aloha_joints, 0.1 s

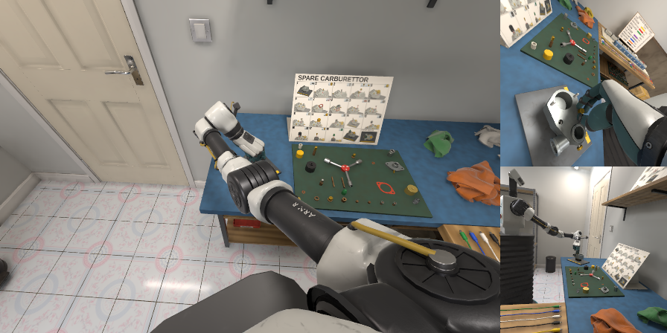R joints 55 -4 31 -31 -113 131, 542 -285 105, -2 -3 -100, -67 -74 4, 5, tips 13 36 124, 24 57 126, 5 56 125, -10 43 56, -22 41 51. Torso joints 395. Base. Head -26 49. Camera 69 -36 694, 58 -28 -76, -43 -90 1
[0.965, -0.075, 0.542, -0.548, -1.974, 2.289, 0.05, 0.013, 0.036, 0.124, 0.024, 0.057, 0.126, 0.005, 0.056, 0.125, -0.010, 0.043, 0.056, -0.022, 0.041, 0.051, 0.395, 0.000, 0.000, 0.000, -0.448, 0.851]

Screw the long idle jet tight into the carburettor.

[0.969, -0.075, 0.533, -0.548, -1.976, 2.284, 0.18, 0.014, 0.030, 0.124, 0.024, 0.064, 0.126, 0.006, 0.063, 0.125, -0.010, 0.042, 0.059, -0.022, 0.040, 0.053, 0.395, 0.000, 0.000, 0.000, -0.446, 0.851]
